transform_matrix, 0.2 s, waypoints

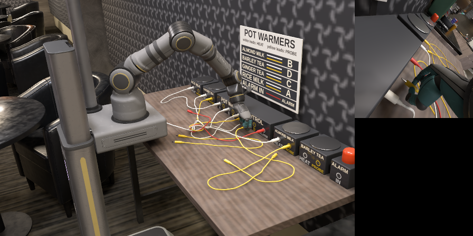R 498 -143 844, 7 17 -98, -9 -98 -17, 0, tips 14 29 90, 16 46 92, 6 38 53. Base. Camera -273 -1313 1513, 34 85 -40, 91 -40 -7
matrix: 0.993 -0.094 0.065 0.498 -0.104 -0.981 0.166 -0.143 0.048 -0.172 -0.984 0.844; gripper: 0.000; thumb: 0.014 0.029 0.090; index: 0.016 0.046 0.092; middle: 0.006 0.038 0.053
base: 0.000 0.000 0.000

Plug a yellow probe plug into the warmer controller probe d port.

matrix: 0.993 -0.097 0.068 0.516 -0.107 -0.981 0.162 -0.142 0.051 -0.168 -0.984 0.844; thumb: 0.018 0.045 0.082; index: 0.020 0.030 0.081; middle: 0.006 0.037 0.054
base: 0.000 -0.001 0.000
